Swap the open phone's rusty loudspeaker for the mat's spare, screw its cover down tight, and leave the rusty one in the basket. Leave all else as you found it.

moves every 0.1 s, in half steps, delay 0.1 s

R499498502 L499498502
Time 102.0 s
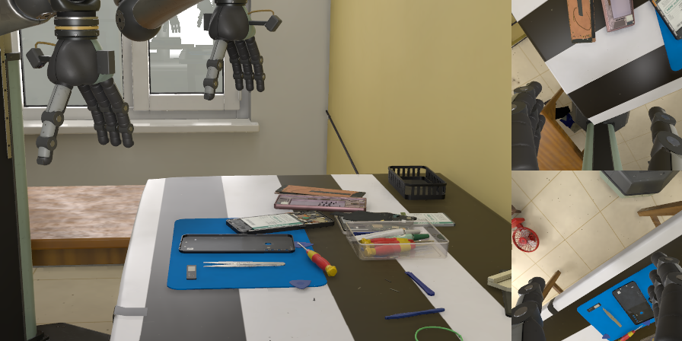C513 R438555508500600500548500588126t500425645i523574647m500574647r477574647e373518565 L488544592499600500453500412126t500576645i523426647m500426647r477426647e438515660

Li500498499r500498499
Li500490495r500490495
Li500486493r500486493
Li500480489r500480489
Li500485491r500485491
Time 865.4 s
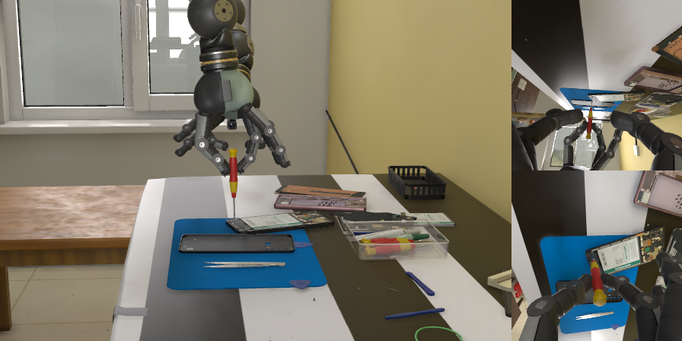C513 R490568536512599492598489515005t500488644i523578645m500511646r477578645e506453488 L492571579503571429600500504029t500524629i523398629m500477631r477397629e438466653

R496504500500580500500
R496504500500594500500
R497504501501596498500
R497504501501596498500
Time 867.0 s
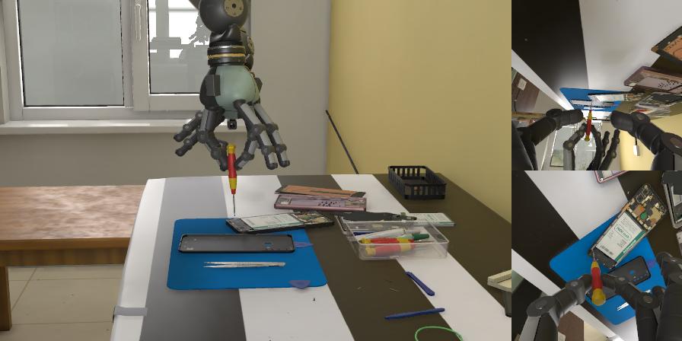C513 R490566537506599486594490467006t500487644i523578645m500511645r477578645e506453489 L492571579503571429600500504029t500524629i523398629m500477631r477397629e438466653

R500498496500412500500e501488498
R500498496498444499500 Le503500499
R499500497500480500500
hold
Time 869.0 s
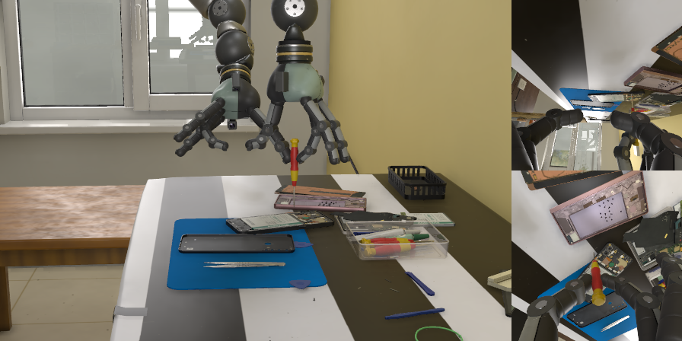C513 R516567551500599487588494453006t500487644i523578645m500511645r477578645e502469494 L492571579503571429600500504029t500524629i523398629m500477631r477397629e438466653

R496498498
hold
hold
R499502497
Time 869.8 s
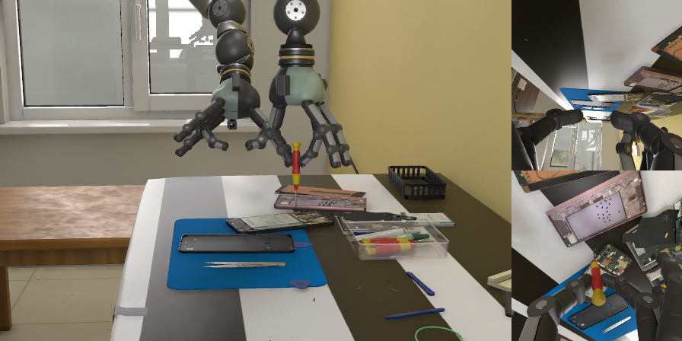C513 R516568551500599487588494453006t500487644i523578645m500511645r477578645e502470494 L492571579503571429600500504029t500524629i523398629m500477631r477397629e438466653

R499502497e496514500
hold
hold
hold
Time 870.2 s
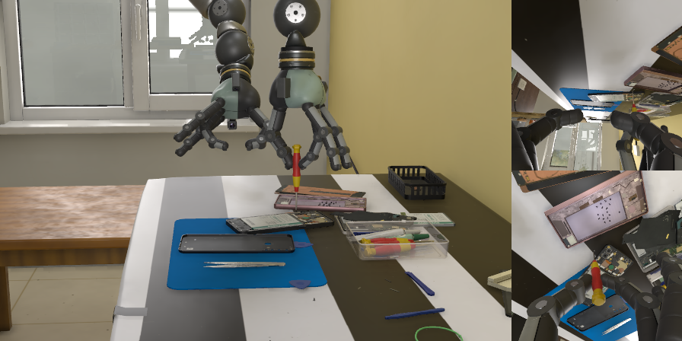C513 R517569550500599487588494453006t500487644i523578645m500511645r477578645e502472494 L492571579503571429600500504029t500524629i523398629m500477631r477397629e438466653

R499500497
R499502497
hold
hold
R499498497
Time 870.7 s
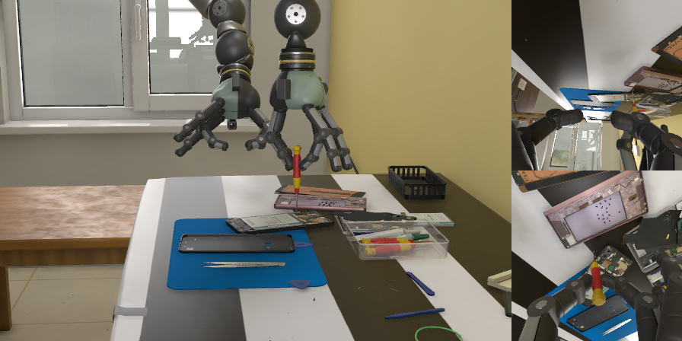C513 R517570550500599487588494453006t500487644i523578645m500511645r477578645e501472494 L492571579503571429600500504029t500524629i523398629m500477631r477397629e438466653

hold
R499496497
R498494499
R498490499
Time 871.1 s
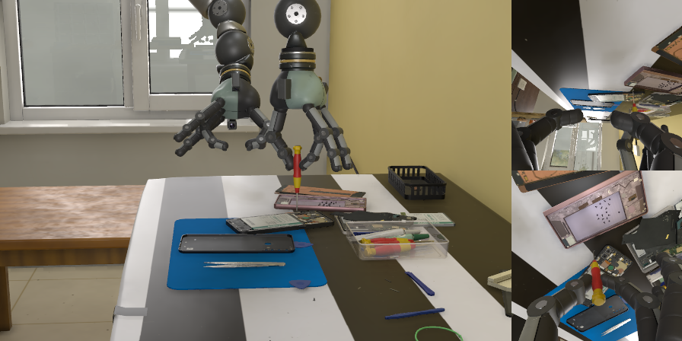C513 R517570550500599487588494453006t500487644i523578645m500511645r477578645e501472494 L492571579503571429600500504029t500524629i523398629m500477631r477397629e438466653

R499488497
R499486497e500486504
R497486497e500482504
R496490498
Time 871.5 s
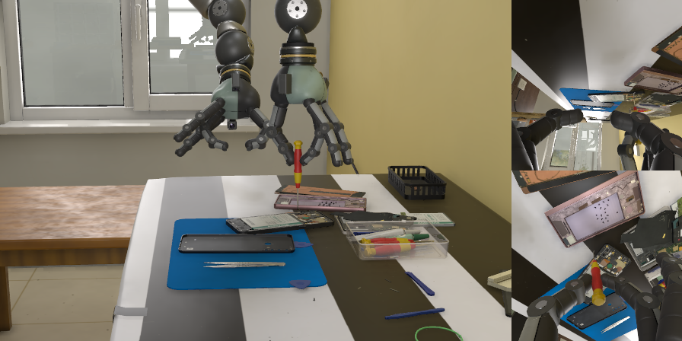C513 R517567551500599487588494453006t500487644i523578645m500511645r477578645e502470494 L492571579503571429600500504029t500524629i523398629m500477631r477397629e438466653

hold
hold
hold
hold
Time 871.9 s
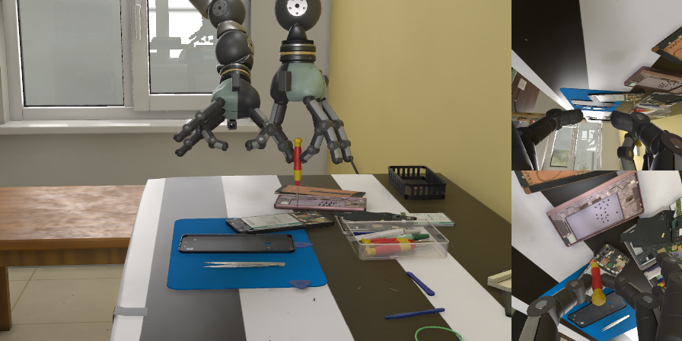C513 R517567551500599487588494453006t500487644i523578645m500511645r477578645e502469494 L492571579503571429600500504029t500524629i523398629m500477631r477397629e438466653

R487496490e504492495
R476494485e508482491
R467494480e511478485
R463494475e512474483
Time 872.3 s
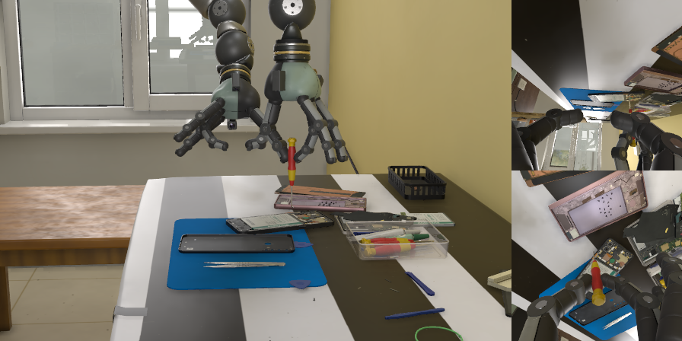C513 R514566549500599487588493453006t500487644i523578645m500511645r477578645e503467492 L492571579503571429600500504029t500524629i523398629m500477631r477397629e438466653

R455496472e512478483
R450498470e510476482
R448498469e506470485
R449498467e507478488
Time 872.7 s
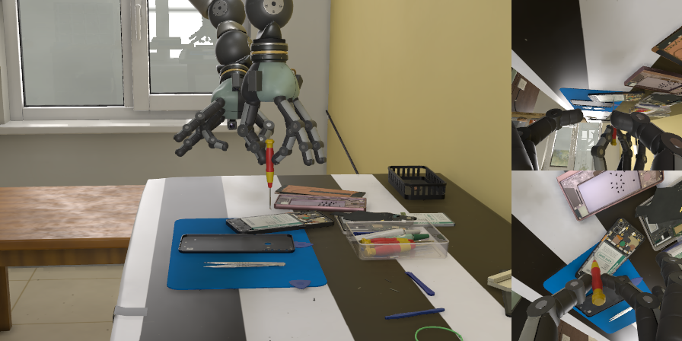C513 R504566543500599487588494453006t500487644i523578645m500511645r477578645e506461488 L492571579503571429600500504029t500524629i523398629m500477631r477397629e438466653

R449500467e507490488
R450502470
R455500472
R458502476t500519490m500471484
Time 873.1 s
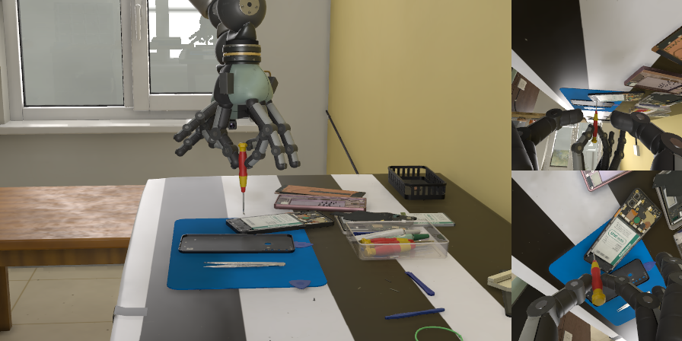C513 R492566536500599487588493453006t500487644i523578645m500511645r477578645e508458484 L492571579503571429600500504029t500524629i523398629m500477631r477397629e438466653

R465502481
R472502484
R483502488
hold
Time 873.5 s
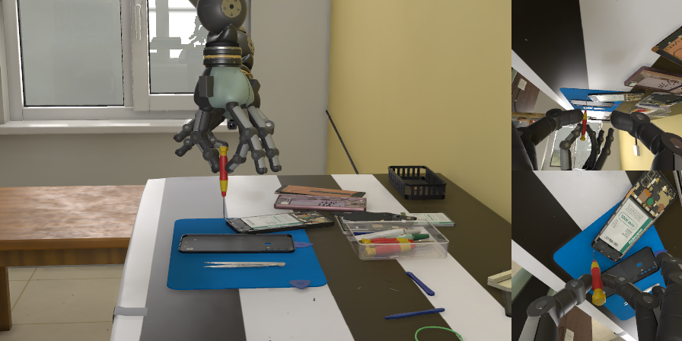C513 R487567533500599487588494453006t500488644i523578645m500511646r477578645e508459483 L492571579503571429600500504029t500524629i523398629m500477631r477397629e438466653

hold
hold
hold
R500502500
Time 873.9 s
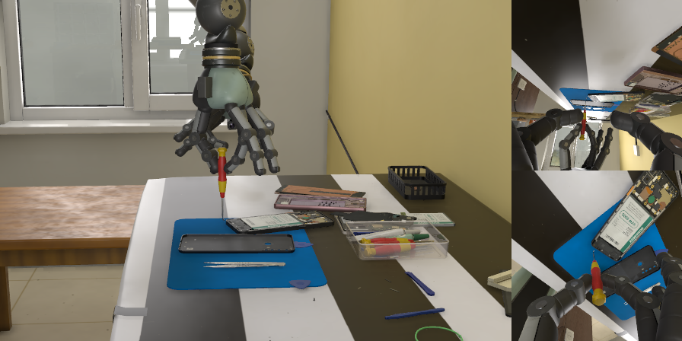C513 R487567533500599487588494453006t500488644i523578645m500511646r477578645e509460483 L492571579503571429600500504029t500524629i523398629m500477631r477397629e438466653

R502504501
R502504501
hold
hold
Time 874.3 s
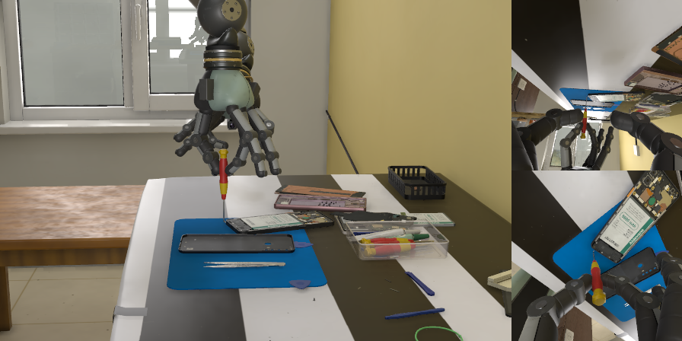C513 R487568533500599487588494453006t500488644i523578645m500511646r477578645e508460483 L492571579503571429600500504029t500524629i523398629m500477631r477397629e438466653

hold
R501498498
R503498499
R503496499
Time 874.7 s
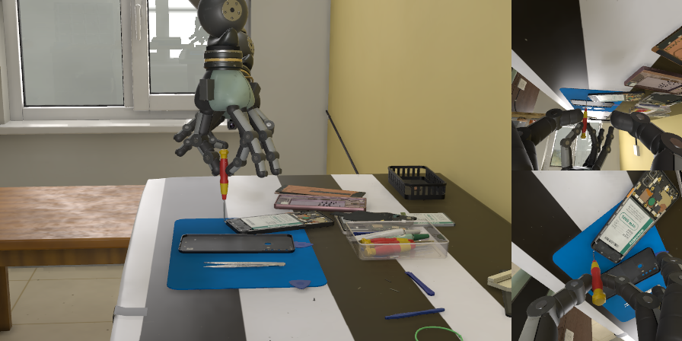C513 R487568533500599487588494453006t500488644i523578645m500511646r477578645e508460483 L492571579503571429600500504029t500524629i523398629m500477631r477397629e438466653

hold
R500496500
R500498500
hold
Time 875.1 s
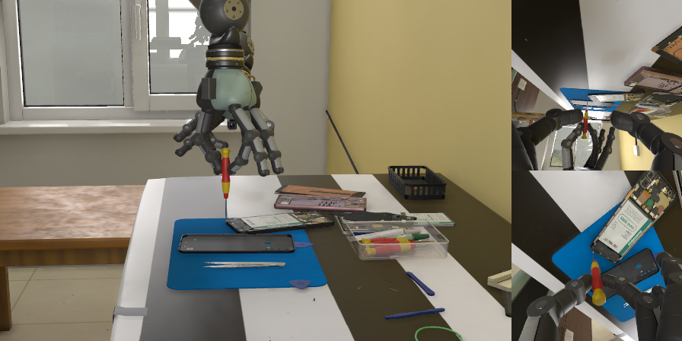C513 R488567534500599487588494453006t500488644i523578645m500511646r477578645e508460483 L492571579503571429600500504029t500524629i523398629m500477631r477397629e438466653

hold
hold
hold
hold
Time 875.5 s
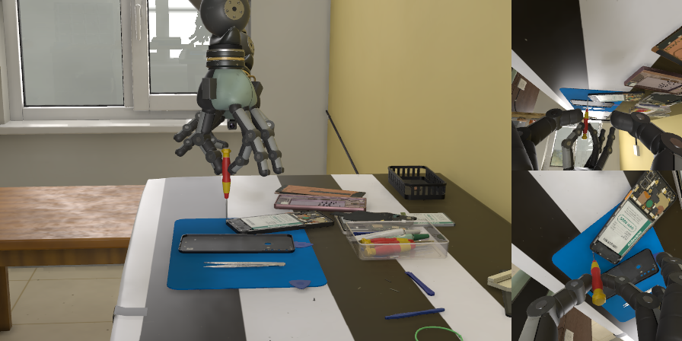C513 R488567534500599487588494453006t500488644i523578645m500511646r477578645e508460483 L492571579503571429600500504029t500524629i523398629m500477631r477397629e438466653

R499494497
R498490499500496500500
R499492502500470500500
R500494504501440498500
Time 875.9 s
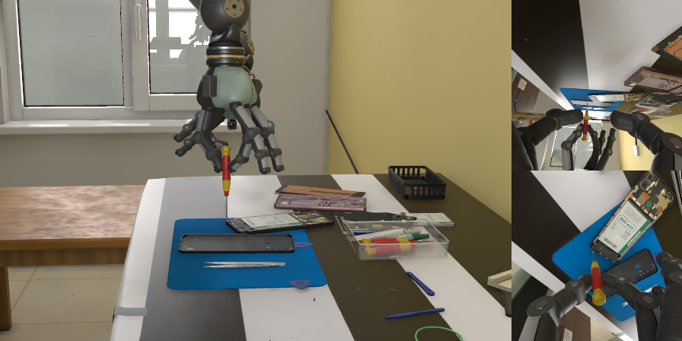C513 R488566534500599487590494456006t500488644i523578645m500511646r477578645e508459483 L492571579503571429600500504029t500524629i523398629m500477631r477397629e438466653

R501496507501426498500
R499496506501430498500
R501498503501458498500
R499498497500486500500
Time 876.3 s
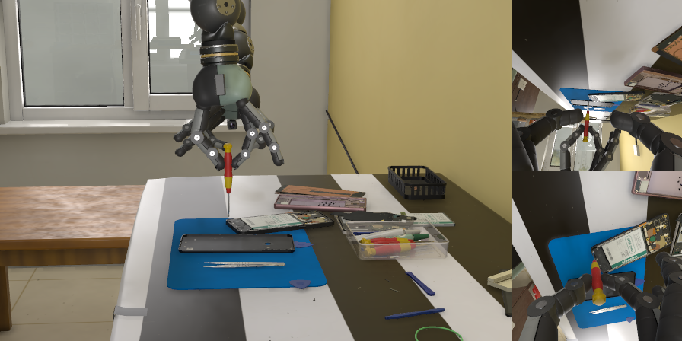C513 R489566535508599490600492504006t500488644i523578645m500511646r477578645e507454486 L492571579503571429600500504029t500524629i523398629m500477631r477397629e438466653

hold
R498498499
R498500499
R496502498
R497504497
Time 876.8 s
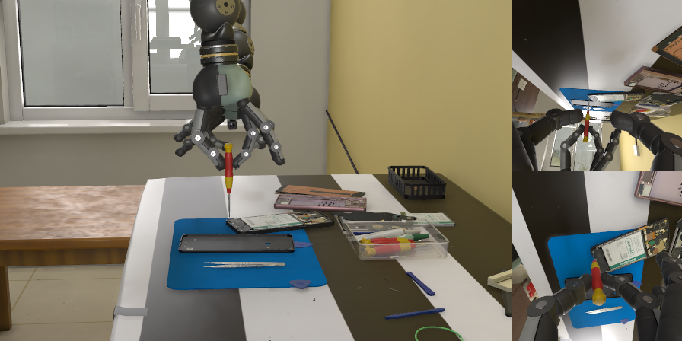C513 R489566535508599490600493507006t500488644i523578645m500511646r477578645e507453487 L492571578503571429600500504029t500524629i523398629m500477631r477397629e438466653

R497502497
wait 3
R499498497
hold
hold
R499498497
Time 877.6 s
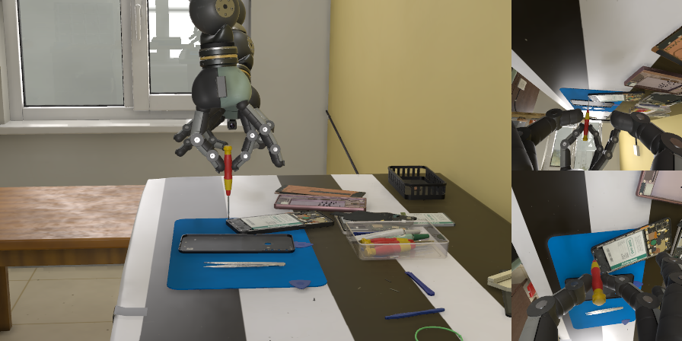C513 R489567535508599490600493506006t500488644i523578645m500511646r477578645e507454487 L492571579503571429600500504029t500524629i523398629m500477631r477397629e438466653

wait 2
R498500499
R498502499
R499504497
R499504497
hold
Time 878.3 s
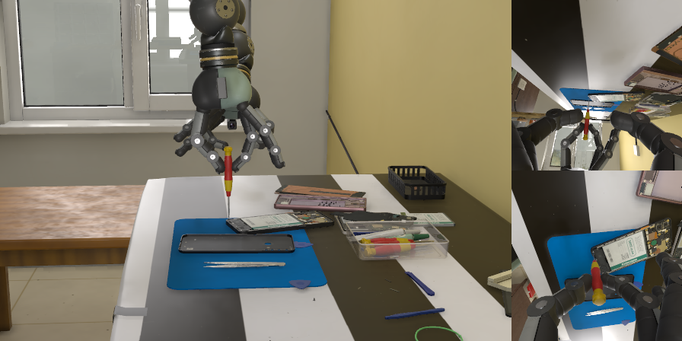C513 R489567535508599490600493507006t500488644i523578645m500511646r477578645e507454487 L492571579503571429600500504029t500524629i523398629m500477631r477397629e438466653

R496502498
hold
R499498497
R499494497
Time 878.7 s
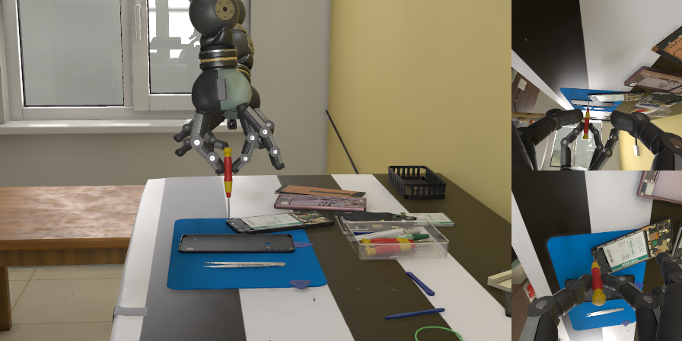C513 R488567535508599490600493506005t500488644i523578645m500511646r477578645e507454487 L492571579503571429600500504029t500524629i523398629m500477631r477397629e438466653

R499490497
R499488497
hold
R498496499
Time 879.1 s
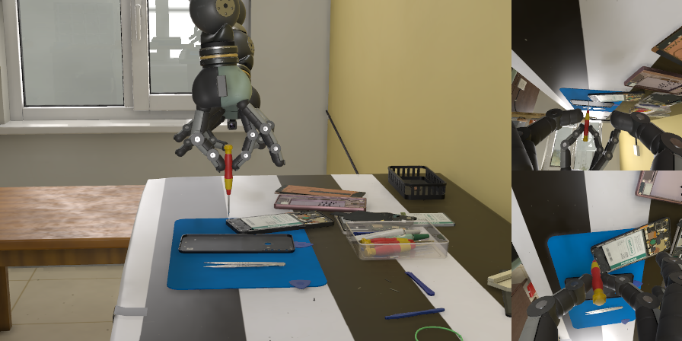C513 R489566535508599490600493506005t500488644i523578645m500511646r477578645e507453486 L492571579503571429600500504029t500524629i523398629m500477631r477397629e438466653

hold
hold
R498504499
R498510499
R498512499
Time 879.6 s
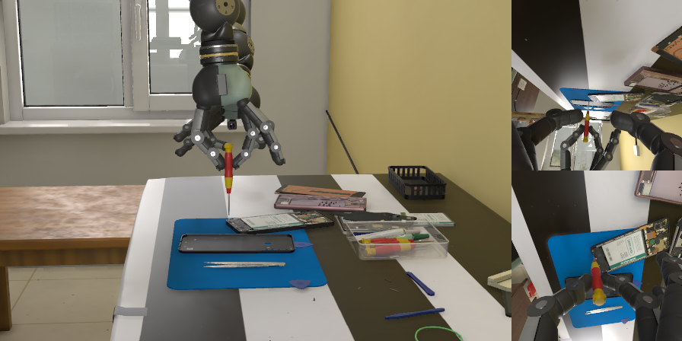C513 R489566535508599490600493506005t500488644i523578645m500511646r477578645e507454487 L492571579503571429600500504029t500524629i523398629m500477631r477397629e438466653

R498508499
R499504497
hold
hold
